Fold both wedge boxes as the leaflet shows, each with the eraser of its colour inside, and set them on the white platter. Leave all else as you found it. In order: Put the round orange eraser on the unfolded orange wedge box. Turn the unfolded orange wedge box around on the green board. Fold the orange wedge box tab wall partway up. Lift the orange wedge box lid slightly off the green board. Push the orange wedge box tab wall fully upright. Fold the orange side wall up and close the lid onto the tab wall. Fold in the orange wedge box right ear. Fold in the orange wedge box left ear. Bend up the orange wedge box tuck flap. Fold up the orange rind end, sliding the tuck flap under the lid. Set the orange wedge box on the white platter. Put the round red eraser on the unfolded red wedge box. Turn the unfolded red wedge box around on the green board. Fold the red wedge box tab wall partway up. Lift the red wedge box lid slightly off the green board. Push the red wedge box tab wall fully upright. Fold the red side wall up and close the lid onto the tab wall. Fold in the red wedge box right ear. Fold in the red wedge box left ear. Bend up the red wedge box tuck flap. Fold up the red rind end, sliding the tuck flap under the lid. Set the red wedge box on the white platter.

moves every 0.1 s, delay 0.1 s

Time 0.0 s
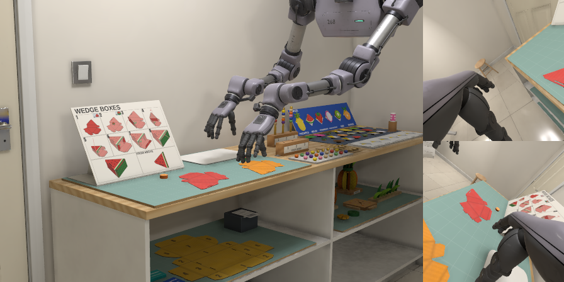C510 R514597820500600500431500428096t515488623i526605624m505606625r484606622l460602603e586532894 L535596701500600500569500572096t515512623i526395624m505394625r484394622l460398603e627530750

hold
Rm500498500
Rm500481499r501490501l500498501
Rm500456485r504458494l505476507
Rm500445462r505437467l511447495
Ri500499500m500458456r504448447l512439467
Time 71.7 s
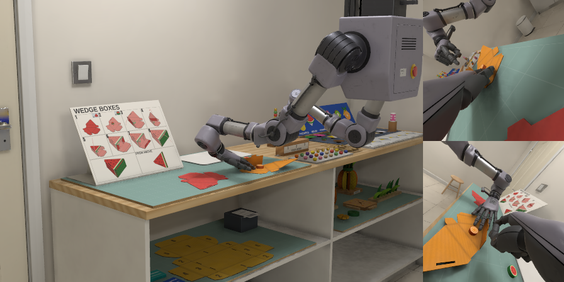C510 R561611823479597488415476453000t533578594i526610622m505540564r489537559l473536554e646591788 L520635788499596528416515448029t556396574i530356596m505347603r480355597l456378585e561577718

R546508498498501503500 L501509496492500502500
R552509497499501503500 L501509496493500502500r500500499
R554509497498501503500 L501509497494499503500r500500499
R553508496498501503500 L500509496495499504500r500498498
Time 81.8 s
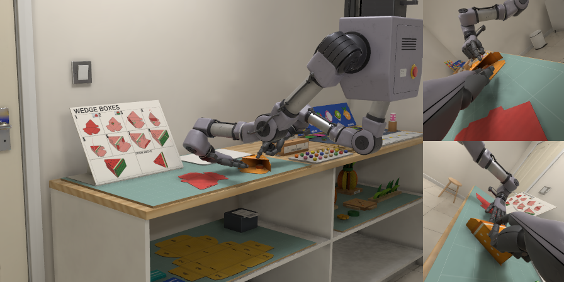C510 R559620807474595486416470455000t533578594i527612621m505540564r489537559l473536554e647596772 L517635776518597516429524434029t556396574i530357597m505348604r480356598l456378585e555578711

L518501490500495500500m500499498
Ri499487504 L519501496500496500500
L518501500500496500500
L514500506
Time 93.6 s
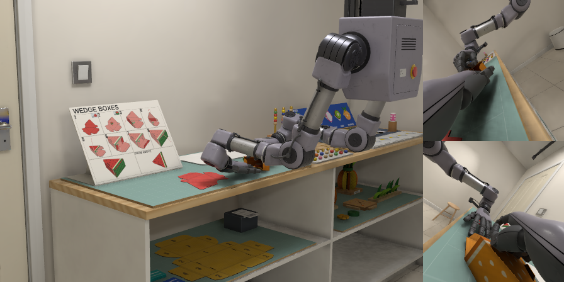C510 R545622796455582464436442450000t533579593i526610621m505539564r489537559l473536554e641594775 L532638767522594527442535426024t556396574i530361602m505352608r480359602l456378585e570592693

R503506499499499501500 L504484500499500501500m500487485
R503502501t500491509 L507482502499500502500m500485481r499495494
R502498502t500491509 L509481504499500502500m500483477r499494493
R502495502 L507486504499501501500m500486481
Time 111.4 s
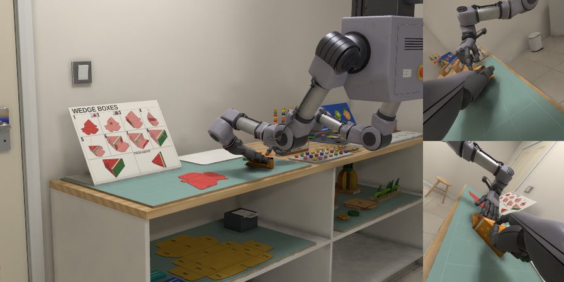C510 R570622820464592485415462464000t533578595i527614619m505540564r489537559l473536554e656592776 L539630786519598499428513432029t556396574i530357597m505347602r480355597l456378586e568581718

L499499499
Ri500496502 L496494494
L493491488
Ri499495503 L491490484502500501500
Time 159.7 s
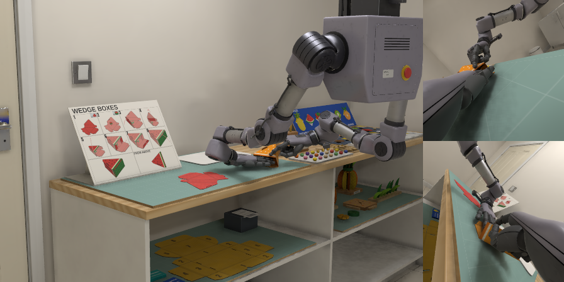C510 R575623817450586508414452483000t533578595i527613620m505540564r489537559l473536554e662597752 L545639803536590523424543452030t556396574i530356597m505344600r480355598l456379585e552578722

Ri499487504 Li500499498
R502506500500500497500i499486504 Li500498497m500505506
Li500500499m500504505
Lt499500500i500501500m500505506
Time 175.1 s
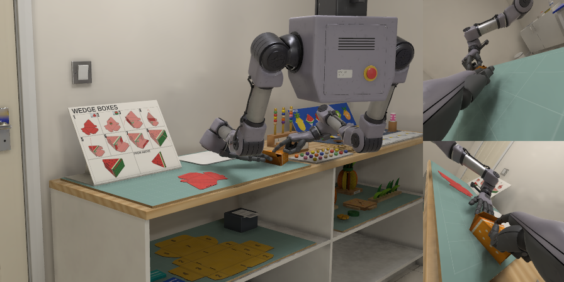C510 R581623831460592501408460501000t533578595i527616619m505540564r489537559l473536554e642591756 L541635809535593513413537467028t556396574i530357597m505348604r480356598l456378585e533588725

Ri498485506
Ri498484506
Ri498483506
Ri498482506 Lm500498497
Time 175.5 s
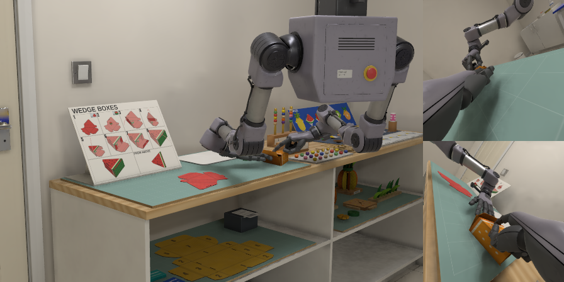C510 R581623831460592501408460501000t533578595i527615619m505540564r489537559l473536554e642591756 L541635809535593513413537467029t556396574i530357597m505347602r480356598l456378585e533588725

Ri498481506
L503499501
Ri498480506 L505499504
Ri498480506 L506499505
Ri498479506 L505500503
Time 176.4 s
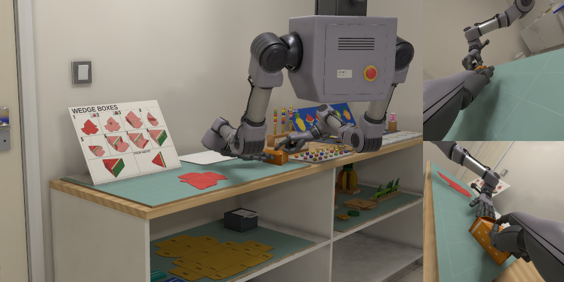C510 R581622831459591501409459500000t533578595i527613620m505540564r489537559l473536554e642591756 L542635810535593513413538467030t556396574i530357597m505345600r480356598l456378585e533588726

R502502498i498477506 L494509494
R503496498i498477506 L495509495m500500501
R507494500i498478505 L498507496m500501501
R512495502i498482503 Lm500502502
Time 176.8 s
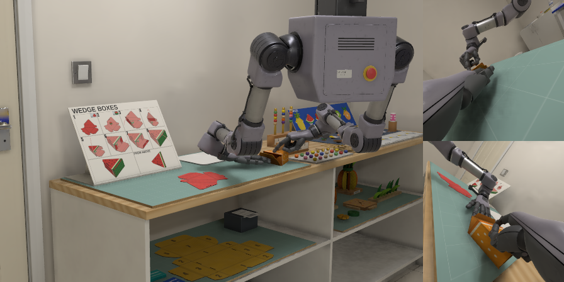C510 R581620831461592500408461501000t533578595i526603624m505540564r489537559l473536554e642591756 L538639808535593513413538467030t556396574i530357597m505345600r480356598l456378585e531588725

R511502502i499488502
R507508501i499492501 L501499500
R504513500i500496501 L501497501
R503515500i500496501 L503494502
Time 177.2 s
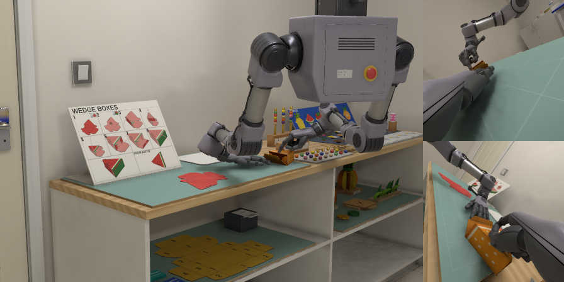C510 R584620832461592501408461500000t533578595i525599624m505540564r489537559l473536554e644591757 L539639808535593513413538467029t556396574i530357597m505347602r480356598l456378585e531588724

R501514499i500495501 L505493503
Ri499491502 L506493504
Ri499491502 L506494505
R499510498i499492503 L506494506501500500500
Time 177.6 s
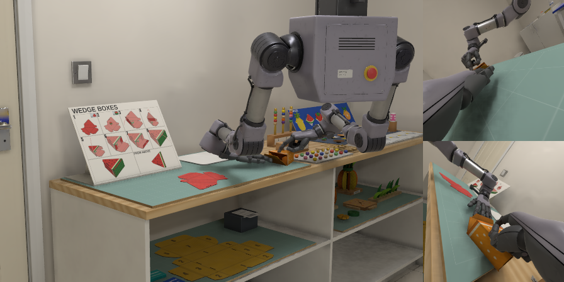C510 R585621832460592500408460500000t533578595i526606622m505540564r489537559l473536554e645591757 L541637809535593513413537467029t556396574i530357597m505347602r480356598l456378585e533588725

Ri499493503 L503495504503499501500
Ri499493503 L499495502507498503500
R497509498 L496494501511496505500
Ri499491503 L495492503514495506500
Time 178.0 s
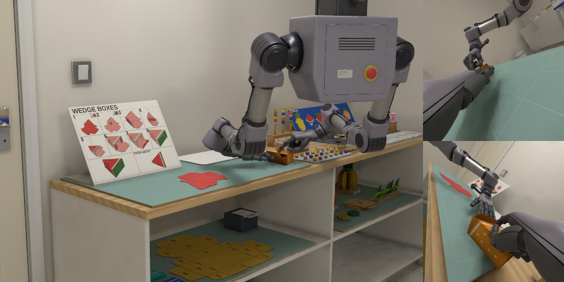C510 R585622832460591500409460500000t533578595i526609622m505540564r489537559l473536554e645591757 L543634812533593518413537468029t556396574i530357597m505347603r480356598l456378585e535589725

Ri499491503 L495492503516494507500
L495492504517494507500
L495493503515495505500
Ri499491503 L496493503512497504500
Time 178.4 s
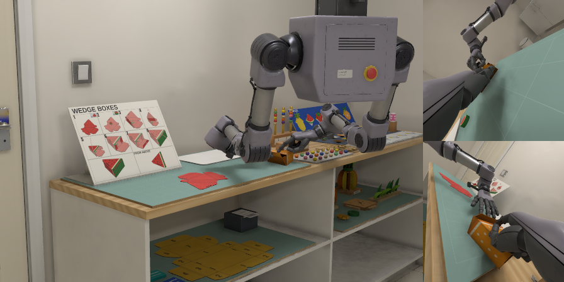C510 R585622832460591500409460500000t533578595i526610621m505540564r489537559l473536554e645591757 L540631814522589541412536469029t556396574i530357597m505347602r480356598l456378585e538593716

L498492502507498502500
L500492502504499501500
L503496503
L505501504500500500500
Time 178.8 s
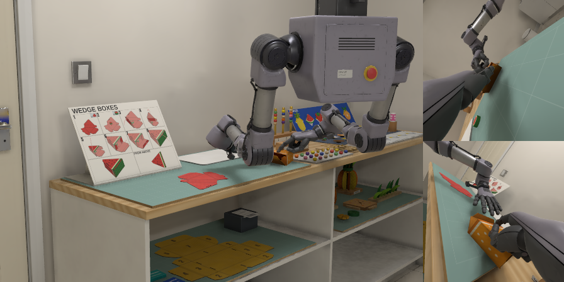C510 R585622832460591500409460500000t533578595i526610621m505540564r489537559l473536554e645591757 L540627816517584552412536470029t556396574i530357597m505347602r480356598l456378585e540594713

L505506503497501498500
L502509501495502497500
L500510500492504494500
L500510499490505492500
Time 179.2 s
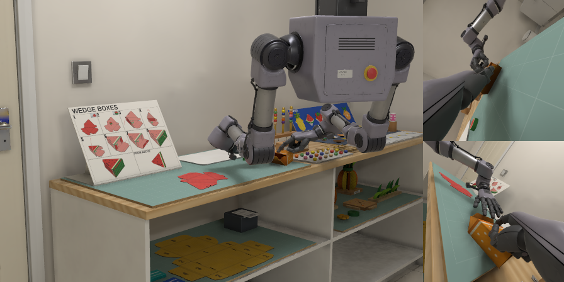C510 R585622832460592500408460500000t533578595i527611621m505540564r489537559l473536554e645591757 L542629817519585549412537470029t556396574i530357597m505347602r480356598l456378585e540593715

L499511499488506491500
L499511498488507490500
Ri499489503 L499510498488507490500
L498508497489507492500
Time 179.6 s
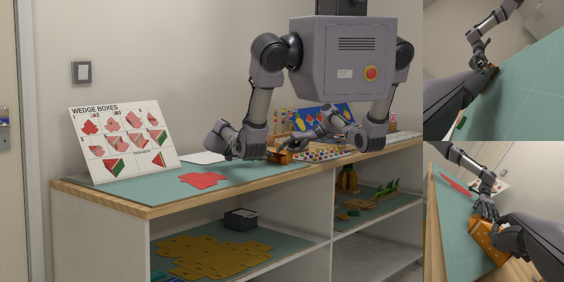C510 R585622832460592501408460500000t533578595i527611621m505540564r489537559l473536554e645591757 L543634817534588533415544471029t556396574i530357596m505347602r480356598l456378585e534589723

L496500496492505497500
L494491495493503502500
Ri499489504 L492484494493502505500
R499507498 L491481493494501506500
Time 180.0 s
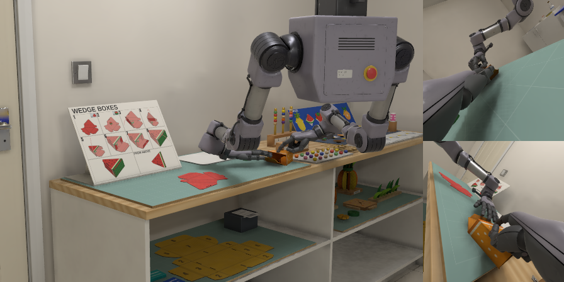C510 R585622832460592501408460500000t533578595i526610621m505540564r489537559l473536554e645591757 L542634815542589519416546472029t556396574i530357596m505347602r480356598l456378585e530585730

R499503498 L488486487496500505500
R499498498 L486494480497499503500
R498494498 L484502476498498501500
R498492499 L485507477499498500500
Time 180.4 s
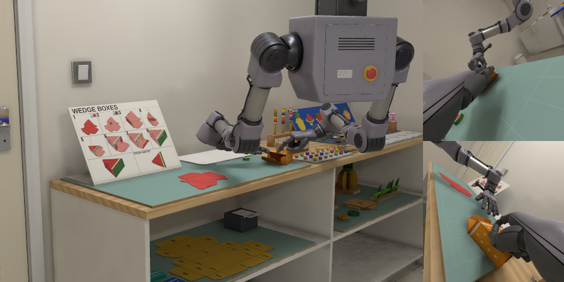C510 R585621832461592500408461500000t533578595i526608622m505540564r489537559l473536554e645591757 L537628810535593513413538469029t556396574i530357596m505347602r480356598l456378585e529587726

R494490500500500497500i499493502 L486514480
R489489501i500499500 L489519486
R490492502i501506498 L494520494
R496498501500500499500i501509497 L500519500
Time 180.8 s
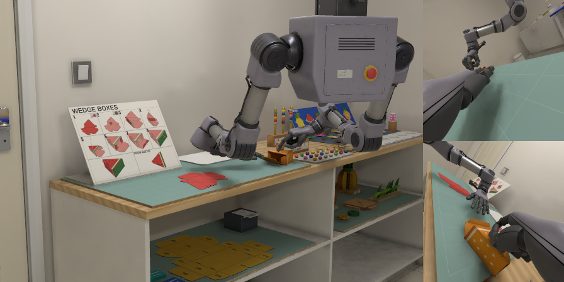C510 R582617832463593500407463501000t533578595i525599625m505540564r489537559l473536554e641590757 L531633802535593513413538467029t556396574i530357596m505347602r480356598l456378585e525590718

Ri501509497 L503512502
hold
hold
hold
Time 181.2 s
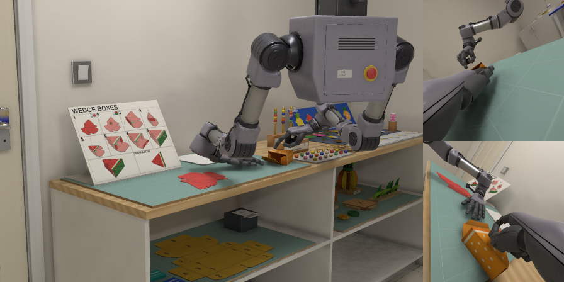C510 R581617832464593500407464501000t533578595i526609621m505540564r489537559l473536554e640590757 L531638802535593513413538467029t556396574i530357596m505347602r480356598l456378585e526589719

R508503501 L506501502
R515506501500500501500 L511502505
R516508501 L515503506
R512509500500500501500 L514503507
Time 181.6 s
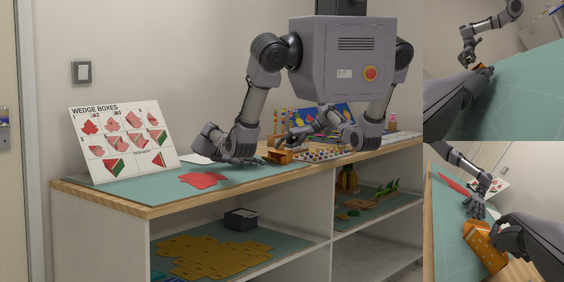C510 R585618832464593500407464501000t533578595i526610621m505540564r489537559l473536554e644591757 L534639803535593513413538467029t556396574i530357596m505347602r480356598l456378585e528589721

R505510500 L513503507501500501500
R501511500 L512502506
R500511500 L511501506
R500512500 L509501506
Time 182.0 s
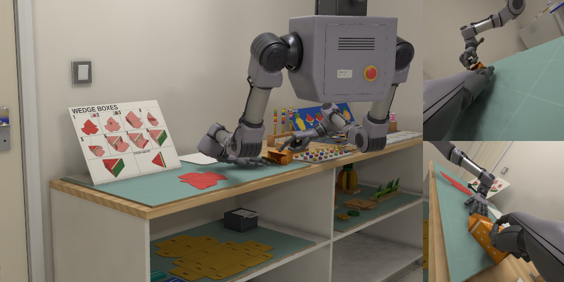C510 R587621833462593500407462501000t533578595i527612621m505540564r489537559l473536554e646591757 L539640805535593514413537468029t556396574i530357596m505347602r480356598l456378585e532589722

L507499506
Ri499493503 L506498504
R499506498i499490504 L505496503
Ri499490505 L505494503
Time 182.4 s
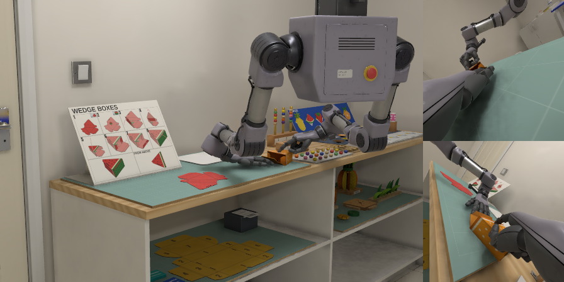C510 R587623833461592500408461501000t533578595i527617618m505540564r489537559l473536554e647591757 L542640808535593513413537468029t556396574i530357596m505348603r480356598l456378585e534589724

Ri499489505 L504493503r500499498
Ri499488505 L504492503
Ri499490504 L504492504
Ri499489504 L505492504
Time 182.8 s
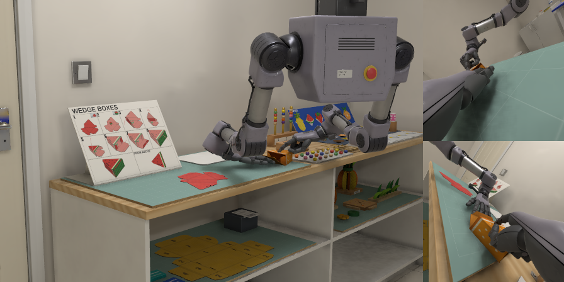C510 R587623833460592500408460501000t533578595i527616619m505540564r489537559l473536554e647591757 L543638809534593513413536467027t556396574i530357596m505351607r480360602l456378585e535589725

Ri499488505 L505491505m500494494
Ri499487505 L506490505m500493493r499493493
Ri499486505 Lr499492491
Lm500491491r499491490
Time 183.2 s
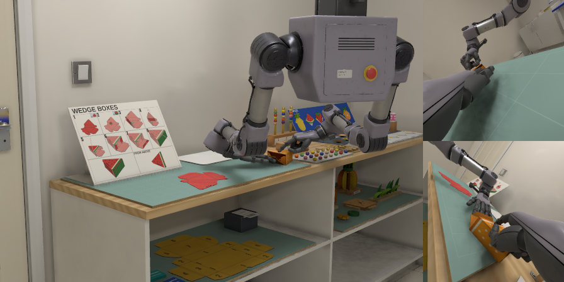C510 R587622833459591501409459501000t533578595i527614620m505540564r489537559l473536554e647591757 L545636809534593513413536467026t556396574i530357597m505352608r480360603l456378585e537588726

Ri499486505 Lm500492491r500496495
Ri498485505 L499500498500500499500m500493491r500500501
Ri498484505
Lr500502503
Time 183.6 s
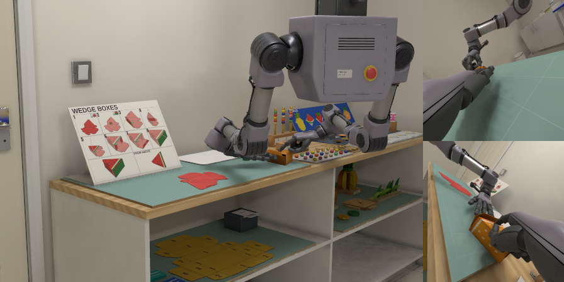C510 R587622833460591501409460501000t533578595i527614620m505540564r489537559l473536554e647591757 L545635810535593513413537468031t556396574i530357597m505344599r480353595l456378585e536588726

Ri498483505 Lm500497496
Ri498482505 L499502499m500498497
L498505498
Ri498482505 L496507497m500499499
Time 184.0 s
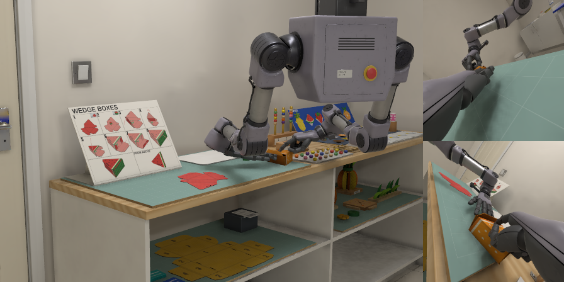C510 R587622833459591501409459501000t533578595i527612620m505540564r489537559l473536554e647591757 L545635810535593513413537468032t556396574i530357597m505341596r480355597l456378585e536588726

Ri498482505 L496508496m500501500
Ri498482505 L496508496m500502503
Ri498481505 L497508496m500503503
L498507497m500505506
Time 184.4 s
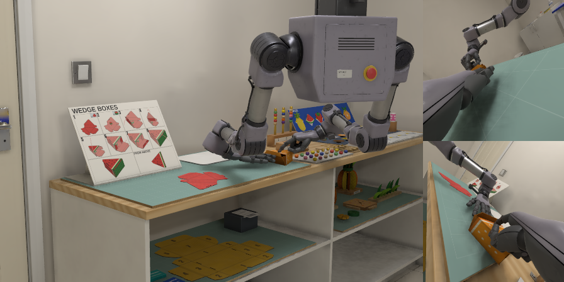C510 R587622833459591501409459501000t533578595i527612620m505540564r489537559l473536554e647591757 L544637810536592514413538468033t556396574i530357597m505339591r480355597l456378585e535588725

L500504498m500506508
Ri498481505 Lm500508511
Lm500509512
Ri498481506 Lm500510513
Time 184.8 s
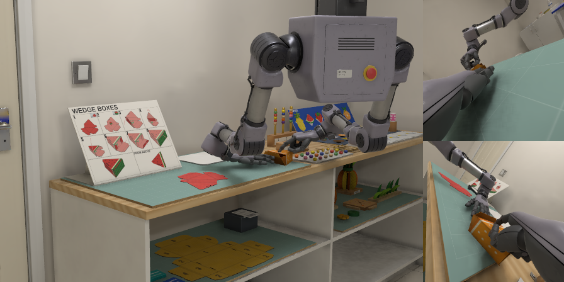C510 R586622833459591501409459501000t533578595i527611621m505540564r489537559l473536554e647591757 L543638809536592514413539469033t556396574i530357597m505339591r480355597l456378585e534588725

Ri498480506 L502500499m500511513
L503496500m500511514
L504493501498498502500m500511514
L505493502m500511512
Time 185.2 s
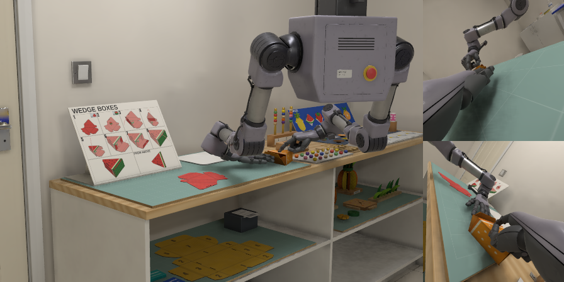C510 R586622833459591501409459501000t533578595i527611621m505540564r489537559l473536554e647591757 L543637809537592515414540469031t556396574i530357597m505342596r480355597l456378585e534588725

L505493503m500510511
L505494505499499503500m500510511
L504496505501498504500m500511511
Ri498480505 L503498505505496505500m500509509
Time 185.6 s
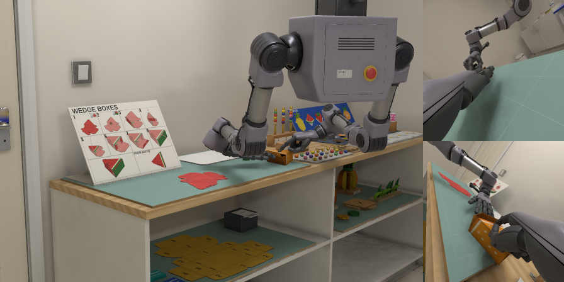C510 R587622833459591501409459501000t533578595i527611621m505540564r489537559l473536554e647591757 L545633811536592516413539469028t556396574i530357597m505348603r480355597l456378585e536589725

L502499505509495506500m500507507
L502499507512494507500
L500497507514493508500m500505505
L498495506515493508500m500504504
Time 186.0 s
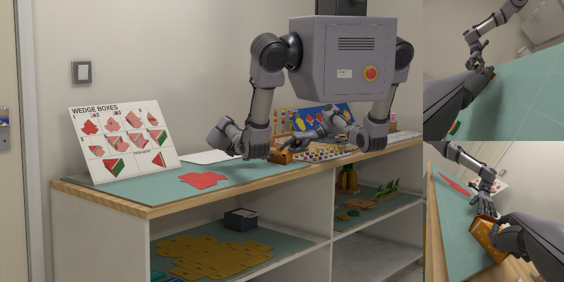C510 R586622833459591501409459501000t533578595i527611621m505540564r489537559l473536554e647591757 L545632815528591532413538469027t556396574i530357597m505351607r480355597l456378585e540592720

L498494504513494506500m500503503
Ri498480504 L499494503511496505500m500499500
L499494502508497503500m500497497
Ri498480504 L501493500504498502500m500496496
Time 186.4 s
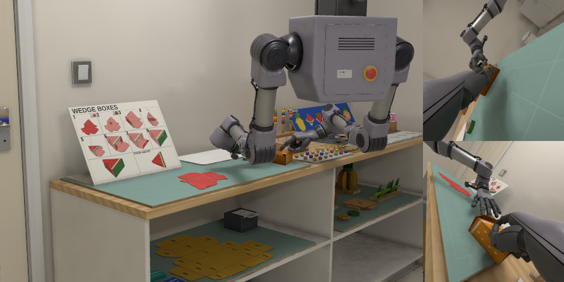C510 R586622833459591501409459501000t533578595i526610621m505540564r489537559l473536554e647591758 L544629817518586549412536470025t556396574i530357597m505354610r480355597l456378585e543593715

L503495501m500495495
Ri498479505 L507499503
L507505503499501499500m500500499
Ri498479505 L505508502497502497500m500499499
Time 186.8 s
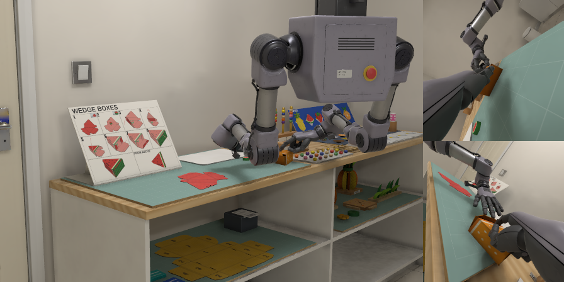C510 R586622833459591501409459501000t533578595i526610621m505540564r489537559l473536554e647591757 L544627819516584552412535469028t556396574i530357597m505349605r480355597l456378585e545594715

L503511500493503495500m500499499
L502511499490505493500m500499498
L502512498489506491500m500503502
L501513497488507490500m500504504
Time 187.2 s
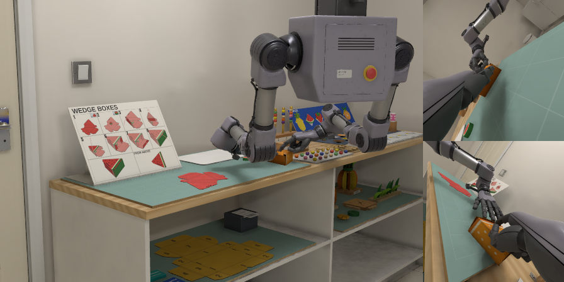C510 R586622833459591501409459501000t533578595i526610621m505540564r489537559l473536554e647591757 L546630819525586544413540470030t556396574i530357597m505346601r480355597l456378585e542592720

Ri498478505 L501513496488507491500m500501500
L500513496488507492500m500505504
L501511496490505495500m500502500
Ri498478506 L501507497m500506504
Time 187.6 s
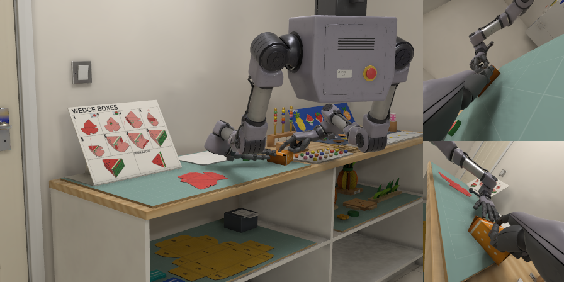C510 R586622833459591501409459501000t533578595i526610621m505540564r489537559l473536554e647591757 L547634819542587528417549472030t556396574i530357597m505345600r480355597l456378585e534587728

Lm500504502
Ri498479506 Lm500502500
Ri498479505 Lm500503501r500502503
Lm500503503
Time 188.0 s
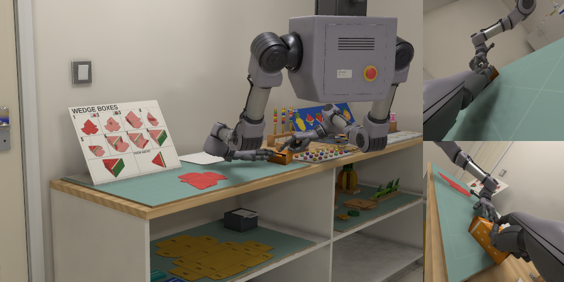C510 R586622833459591501409459501000t533578595i526610622m505540564r489537559l473536554e647591757 L547635818545586523418550472030t556396574i530357597m505345598r480354596l456378585e533585731

Ri498480505 L502502497500498502500r500502503
L503502495500495503500m500503505r500502502
L504501493501491505500m500503505r500503503
L506500491501488506500
